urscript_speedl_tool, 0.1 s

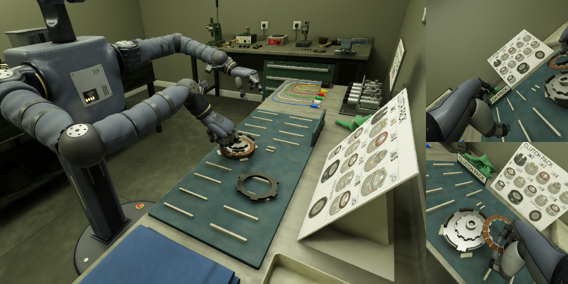R 9 430 687, -3 99 14, 96 7 -28, 6, tips 18 31 107, 18 60 108, 6 45 64, -10 42 57, -22 42 52. L 142 355 938, 36 87 -33, -64 49 58, 47, tips 15 -4 123, 15 -89 124, 6 -44 74, -10 -40 66, -22 -39 60. Base. Camera 513, -3 52 86, 100 6 0

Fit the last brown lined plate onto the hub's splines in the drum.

speedl(in_tool([0.194, -0.028, 0.025, 0.05, -0.02, -0.09]), a=5) # right
rq_move(255) # right
set_thumb([0.000, 0.000, 0.000]) # right
set_index([0.000, 0.000, 0.000]) # right
set_middle([0.000, 0.000, 0.000]) # right
set_ring([0.000, 0.000, 0.000]) # right
set_little([0.000, 0.000, 0.000]) # right
speedl(in_tool([-0.061, 0.016, 0.024, 0.24, -0.08, -0.11]), a=5) # left
rq_move(130) # left
set_thumb([0.000, 0.000, 0.000]) # left
set_index([0.000, 0.000, 0.000]) # left
set_middle([0.000, 0.000, 0.000]) # left
set_ring([0.000, 0.000, 0.000]) # left
set_little([0.000, 0.000, 0.000]) # left
set_base([0.000, 0.000, 0.00])
